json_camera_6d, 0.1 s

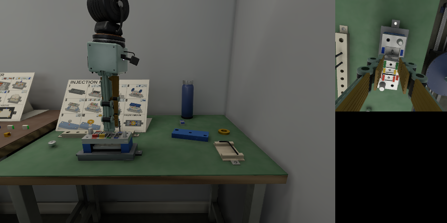R -187 34 550, -7 96 28, -1 28 -96, 33. Base. Camera 1089, -1 -96 -28
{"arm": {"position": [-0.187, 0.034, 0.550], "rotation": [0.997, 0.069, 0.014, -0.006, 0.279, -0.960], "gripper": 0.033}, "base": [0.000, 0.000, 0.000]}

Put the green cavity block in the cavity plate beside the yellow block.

{"arm": {"position": [-0.187, 0.043, 0.552], "rotation": [0.998, 0.061, 0.012, -0.005, 0.277, -0.961], "gripper": 0.029}, "base": [0.000, 0.000, 0.000]}
